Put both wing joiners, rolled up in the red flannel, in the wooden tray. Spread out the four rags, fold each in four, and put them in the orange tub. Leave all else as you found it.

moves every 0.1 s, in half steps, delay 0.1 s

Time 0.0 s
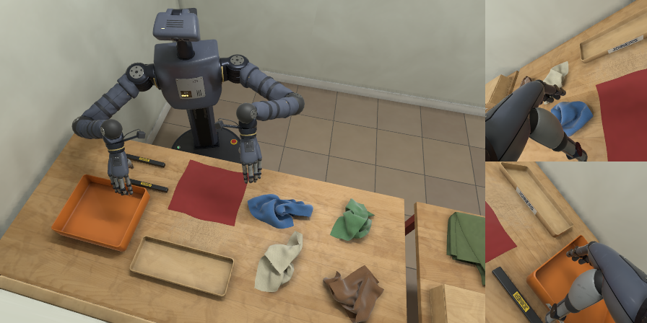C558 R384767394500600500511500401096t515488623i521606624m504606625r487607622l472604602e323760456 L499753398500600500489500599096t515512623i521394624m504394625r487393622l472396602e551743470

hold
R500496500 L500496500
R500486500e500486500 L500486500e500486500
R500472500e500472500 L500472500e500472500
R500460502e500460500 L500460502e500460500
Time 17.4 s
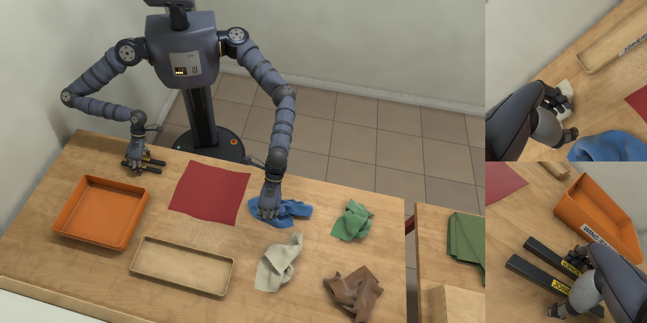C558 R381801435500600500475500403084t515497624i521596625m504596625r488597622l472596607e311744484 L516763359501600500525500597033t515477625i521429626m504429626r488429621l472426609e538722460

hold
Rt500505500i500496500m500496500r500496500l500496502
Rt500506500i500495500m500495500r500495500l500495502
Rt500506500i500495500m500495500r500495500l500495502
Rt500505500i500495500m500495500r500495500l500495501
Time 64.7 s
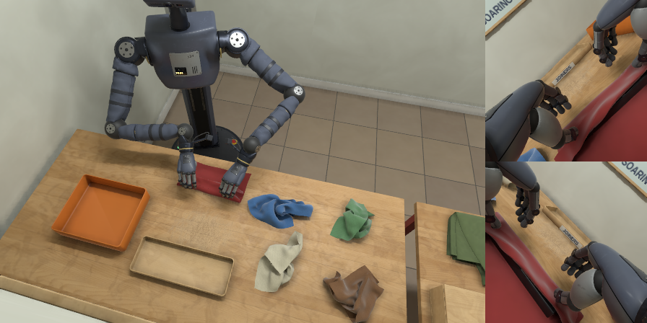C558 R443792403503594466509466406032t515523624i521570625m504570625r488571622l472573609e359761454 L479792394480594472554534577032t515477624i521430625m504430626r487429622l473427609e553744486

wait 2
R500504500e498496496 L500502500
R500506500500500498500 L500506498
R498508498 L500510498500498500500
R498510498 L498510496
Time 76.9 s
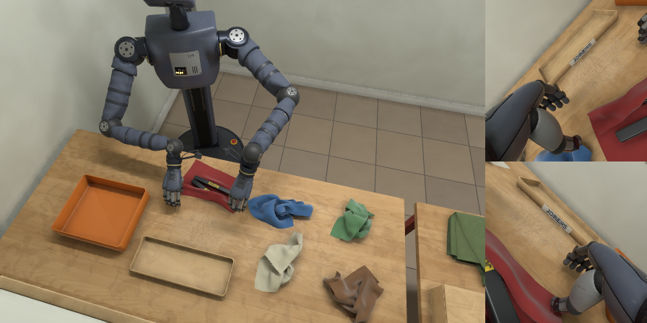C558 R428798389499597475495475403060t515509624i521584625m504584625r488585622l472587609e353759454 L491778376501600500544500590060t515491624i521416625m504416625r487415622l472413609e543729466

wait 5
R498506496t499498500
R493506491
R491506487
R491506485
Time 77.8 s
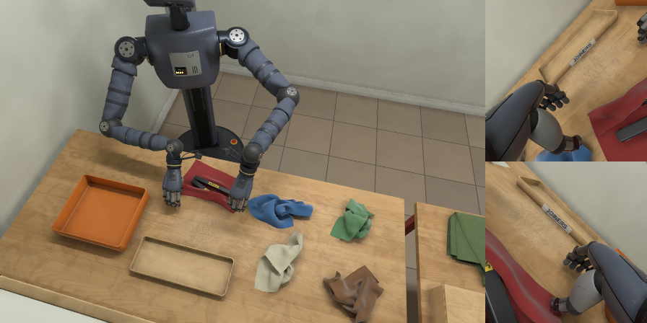C558 R427798388499597476495475403061t515508624i521584625m504584625r488585622l472587609e354759454 L491778376501600500544500590060t515491624i521416625m504416625r487415622l472413609e543729466

R491504485t499501500
R489504485
R491504485
R491504487t499502500
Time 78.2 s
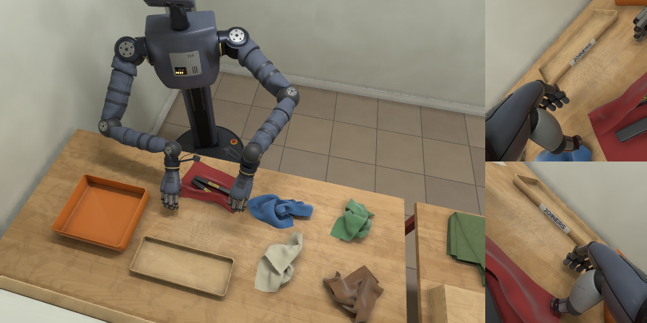C558 R426798385498597476495476403061t515508624i521584625m504584625r488585622l472587609e353758454 L491778376501600500544500590060t515491624i521416625m504416625r487415622l472413609e543729466

R491504487
R491504485
R491504485
R491504487
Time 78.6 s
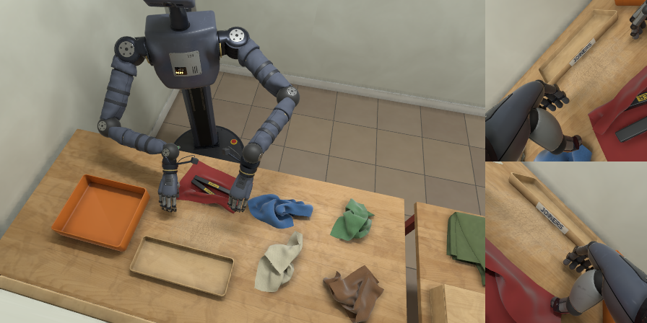C558 R424798382498597476495475403060t515509624i521584625m504584625r488585622l472587609e352757453 L491778376501600500544500590060t515491624i521416625m504416625r487415622l472413609e543729466

R493504487
R493504487
R493504485
R491504485
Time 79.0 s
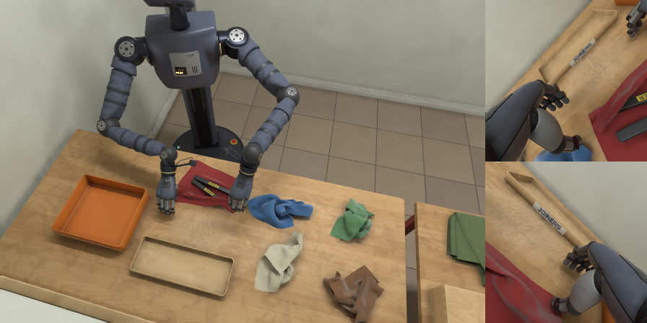C558 R422798379498597475495475403060t515509624i521584625m504584625r488585622l472587609e352757453 L491778376501600500544500590060t515491624i521416625m504416625r487415622l472413609e543729466

R491504485t500501500
R491504487
R491502487
R491502485
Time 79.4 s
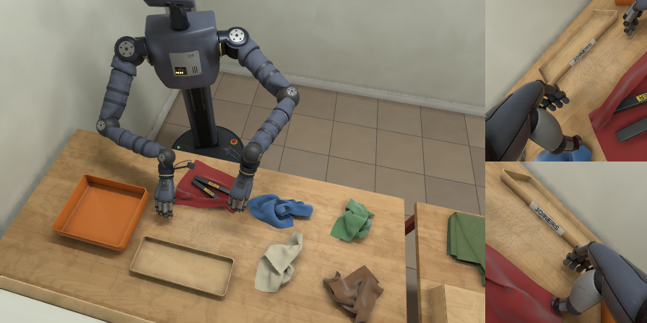C558 R421798377498597476495476403060t515510624i521584625m504584625r488585622l472587609e352756452 L491778376501600500544500590060t515491624i521416625m504416625r487415622l472413609e543729466

R493504487
hold
hold
hold
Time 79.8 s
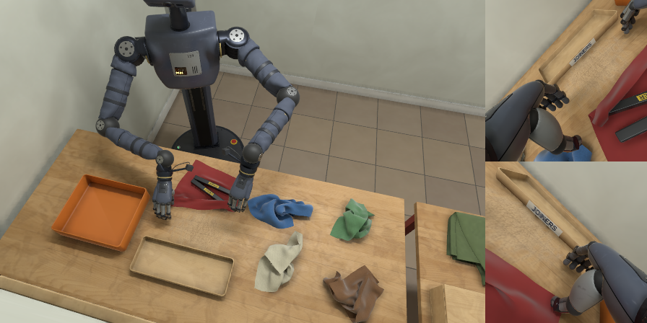C558 R420798374498597475495475403059t515510624i521584625m504584625r488585622l472587609e352756452 L491778376501600500544500590060t515491624i521416625m504416625r487415622l472413609e543729466

hold
R500502500t499500500m500501500 L498502500500498500500t500499500i500501500m500501500l500502500
R500494500t499490500i500509500m500509500r500509500l500507498 L496506502500496500500t500490500i500510500m500509500r500509500l500507500
R500486500t499481499i500514500m500515500r500515500l500512496 L494512505500494500500t500495500i500502500m500501500r500506500
R500476502500502500500i500513500l500511496 L493516507500492502500t500487499i500506500m500503499r500506499l500505500
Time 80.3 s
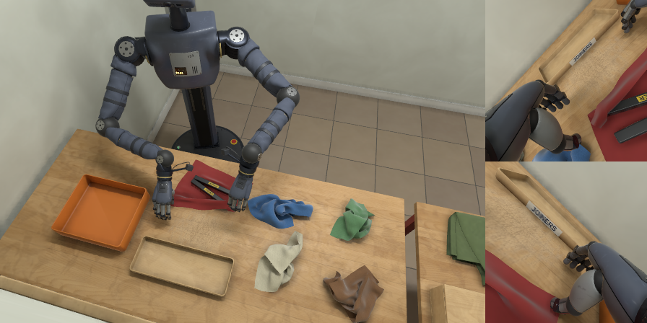C558 R420798374498597475495475403070t514505624i521590626m504589625r488590622l472591608e352756452 L490779377501600500542500591050t515486624i521421625m504420626r487420622l472418609e543730466

R502470504t501493500 L491518509500490502500t500497500i500505500m500505500r500505499l500505500
R509470509504504498500 L489522509500488500500t500497500i500505500m500505500r500504500
R515476513506508497500t501502501 L489524509500486500500i500503500m500505500
R517480515508510499500 L489524509500486500500t500493499i500504499m500501499
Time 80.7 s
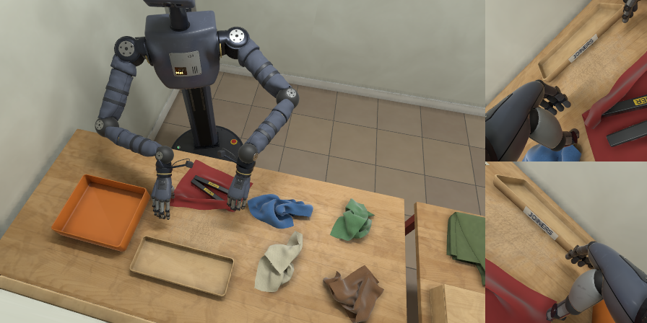C558 R421792376499597477492477403091t515493624i521600625m504599625r488600622l472599605e352754451 L488783378500600500535500594040t515480624i521426625m504424625r487425622l472424609e543732467

R518482517508510499500 L489526511500488500500t501483497i499509499m500503499
R518484517508510499500 L489530509500490500500t500498500i500502500m500501500
R520486518508510499500 L491532507500492500500t499506501i500497501
R518486517508510499500 L494536505500494500500t499510502m500500501
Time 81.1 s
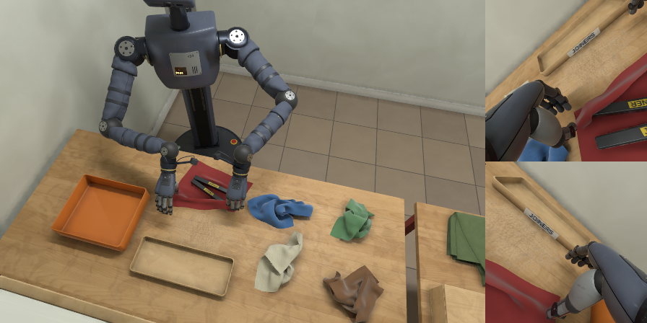C558 R424788379498599483485483403090t515494625i521600625m504599625r488600622l472599605e357754449 L486789380500600500526500596028t516472623i521431625m504427625r487426622l472424609e542735467

R518486517508510499500 L498536502
R515486513506510499500 L500532500
R515488513506508497500e517492490 L500528500
R511490509506506499500 L498522500
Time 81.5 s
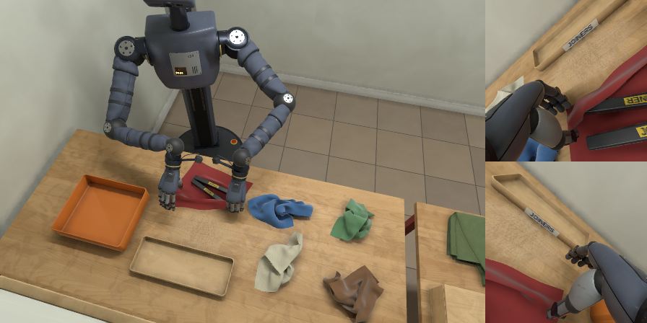C558 R428785383497599488477488403090t515494625i521600625m504599625r488600622l472599605e362754447 L486796380500600500525500597037t515479625i521427626m504427625r487426622l472424609e541738468

R507494507504504500500 L498516502
L500510502
R500498502
hold
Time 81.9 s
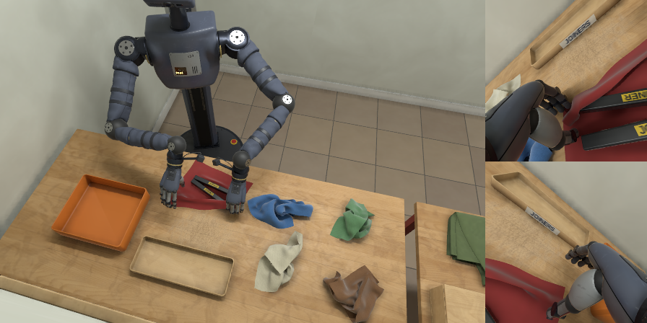C558 R429784384498600490475490404090t515494625i521600625m504599625r488600622l472599605e364753446 L485799381500600500525500597037t515479625i521427626m504427625r487426622l472424609e540740468

hold
Lt500495500i500505500m500505500r500505500l500505500
Lt500494500i500506500l500506500
Lt500494500i500506500m500505500r500506500l500506500
Lt500495500i500506500m500505500r500505500l500505500
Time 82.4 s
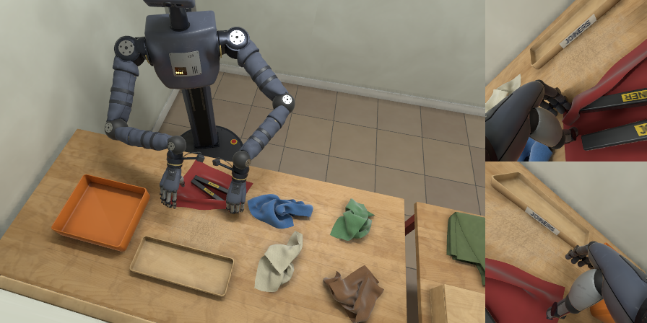C558 R429784384498600490475490404090t515494625i521600625m504599625r488600622l472599605e364753446 L485799381500600500525500597030t515476625i521431626m504430625r487430622l472428609e540740468

Lt500495500i500506500m500505500r500505500l500505500
Lt500495500i500506500m500506500r500506500l500505500
Lt500495500i500506500m500506500r500506500l500505500
Lt500495500i500506500m500506500r500506500l500505500
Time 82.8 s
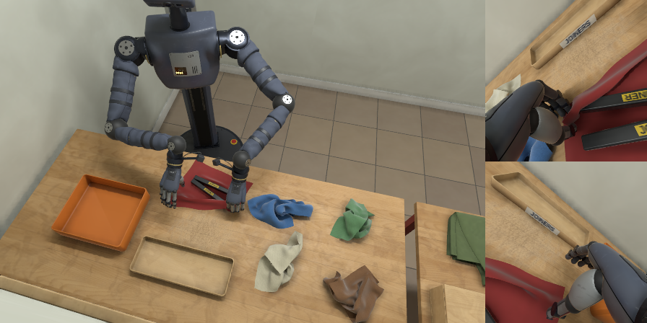C558 R429784384498600490475490404090t515494625i521600625m504599625r488600622l472599605e364753446 L485799381500600500525500597017t515470625i521438626m504437626r487436622l472434609e540740468

Lt500495500i500507500m500506500r500506500l500504500
Lt500495500i500507500m500506500r500506500l500505500
Lt500495500i500507499m500506500r500506500l500505500
Lt500495500i500508498m500506500r500506500l501505500
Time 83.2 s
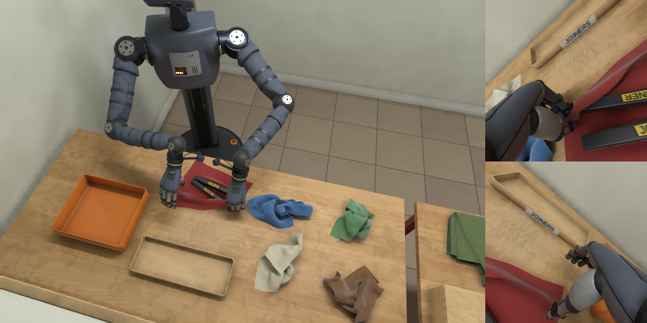C558 R429784384498600490475490404090t515494625i521600625m504599625r488600622l472599605e364753446 L485799381500600500525500597004t515464625i521445626m504444626r487444622l472440609e540740468

Lt500494499m500506499r500506500l501505500
Lt500491499m500506499r500506499l500505500
Lt500490497m500503498l500506500
Lt501484495i499509497m501504498
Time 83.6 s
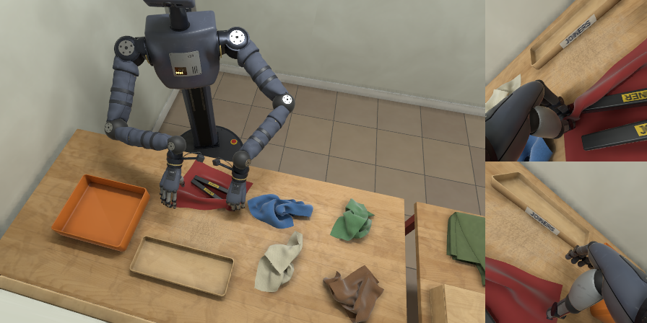C558 R429784384498600490475490404090t515494625i521600625m504599625r488600622l472599605e364753446 L485799381500600500525500597000t515463626i522449626m504449626r487451622l472447609e540740468

Lt502480493i498512496m501506497
hold
hold
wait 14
L499492494
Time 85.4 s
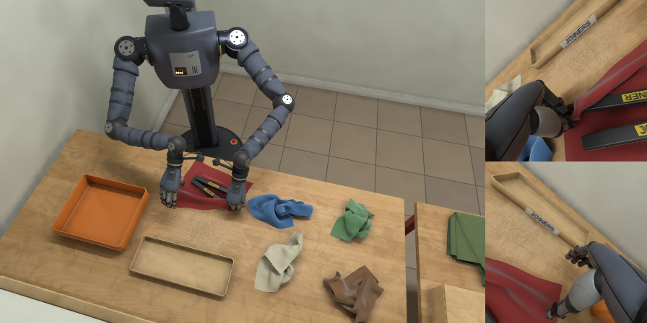C558 R429784384498600490475490404090t515494625i521600625m504599625r488600622l472599605e364753446 L485799381500600500525500597000t514462626i521449626m504450626r487453621l472451609e540740468

L497482486
L496474480
L496472478e490478481
L495474470e484480477
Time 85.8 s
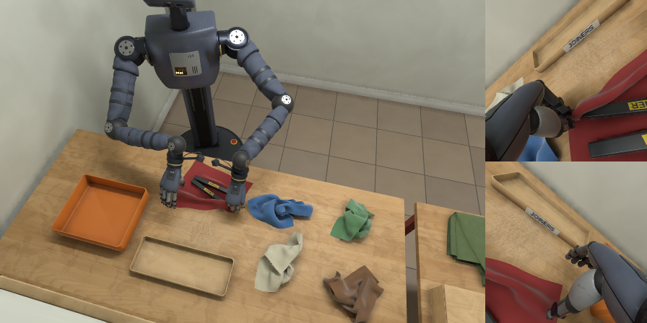C558 R429784384498600490475490404090t515494625i521600625m504599625r488600622l472599605e364753446 L485796378500600500525500597000t514462626i521449626m504450626r487453621l472451609e539739466

L491478467500502500500
R500500500 L489488463
L488494459
L488500459
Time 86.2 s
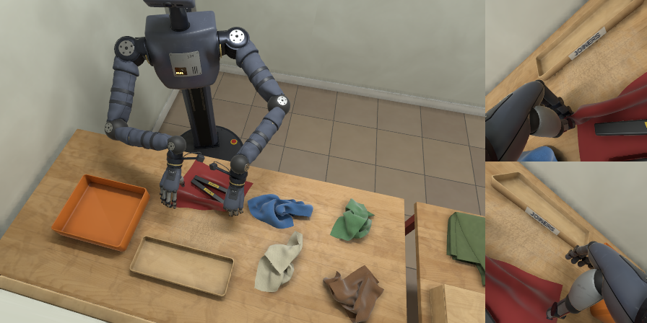C558 R429784384498600490475490404090t515494625i521600625m504599625r488600622l472599605e364753446 L483792370500600500525500597000t514462626i521449626m504450626r487453621l472451609e534736461

L488502459
L487510461
L487518465
L489522471
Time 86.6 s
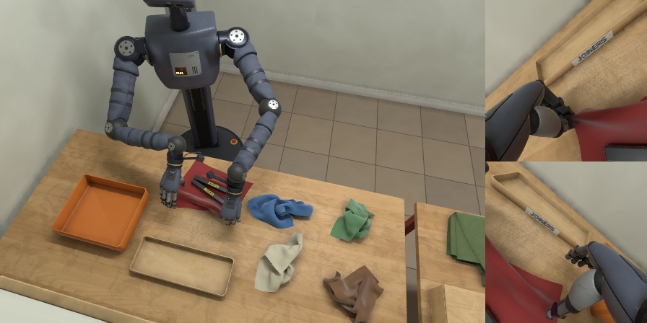C558 R429784384498600490475490404090t515494625i521600625m504599625r488600622l472599605e364753446 L480793361500600500526500597000t514463626i521449626m504450626r487453621l472451609e525735456

L490520475
L492516483
L495512486
hold
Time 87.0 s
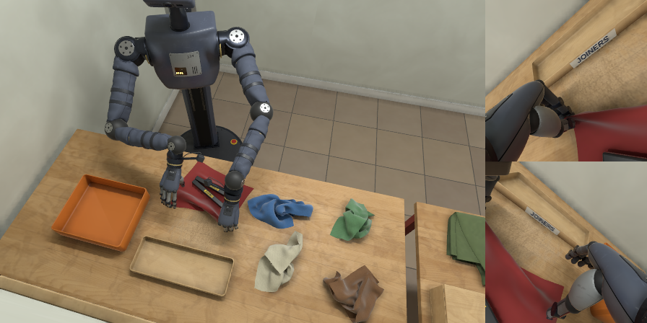C558 R429784384498600490475490404090t515494625i521600625m504599625r488600622l472599605e364753446 L478797357500600500526500597000t514463626i521449626m504450626r487453621l472451609e516736453

hold
hold
R510502505500504500500t500503500i500496500m500496500r500497500l500496502 L500500500500502500500
R523504510502508500500t500504500i500495500m500495500r500496500 L500500500500506500500
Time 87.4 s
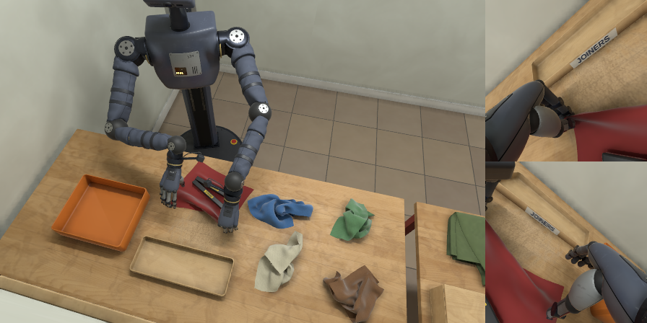C558 R429784384498600490474490404090t515494625i521599625m504599625r488600622l472599605e364753446 L478798356500600500526500597000t514463626i521449626m504450626r487453621l472451609e514737452

R533506515504512500500t500504500i500496500m500495500r500496500l500496502 L500500500500512500500
R540506519504514498500t500504500i500496500m500495500r500496500l500497501 L502500500500514500500
R546506520504514498500t500504500i500496500m500496500r500496500 L500500500500514500500
R548506520504516498500t500504500r500496500 L500502500500514500500
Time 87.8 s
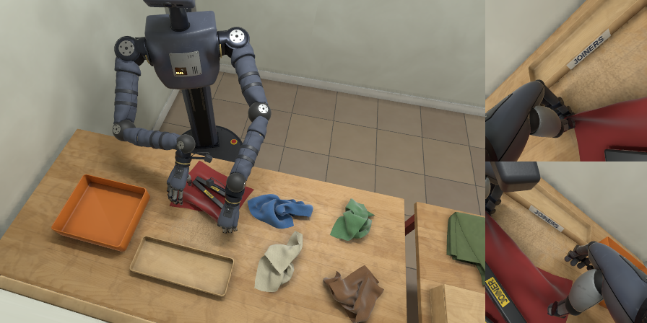C558 R437786388498600493466493406078t515500625i521593626m504592625r488594622l473593608e371754446 L478798356500600500534500594000t514463626i521449626m504450626r487453621l472451609e514737452

R546508520504516500500t500501500i500499500 L498502500500516500500
R546508522504516500500t500506500i500497500m500498500 L500500500500516500500
R548508522504516498500t500501500i500499500m500499500e554496503 L500500500500516500500
R548508522504516498500t500506500i500497500m500498500e554494503 L500500500500516500500
